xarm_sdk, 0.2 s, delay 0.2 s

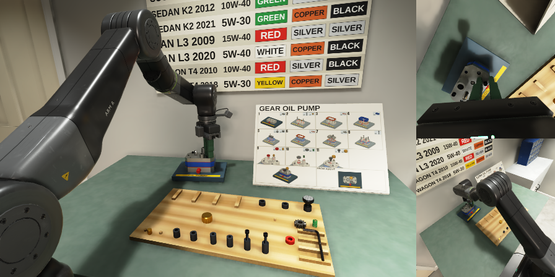R 744 -87 95, 0 0 -100, -75 -66 0, 15. Base. Camera -94 -308 410, 93 25 -28, 24 -97 -5
arm.set_servo_cartesian([744.1, -86.9, 94.9, -180.0, 0.1, -48.9])
arm.set_gripper_position(114)
base.move(0.0, 0.0, 0.0)

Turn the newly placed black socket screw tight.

arm.set_servo_cartesian([743.8, -86.5, 94.9, -179.9, 0.1, -48.9])
arm.set_gripper_position(0)
base.move(0.1, 0.0, 0.0)
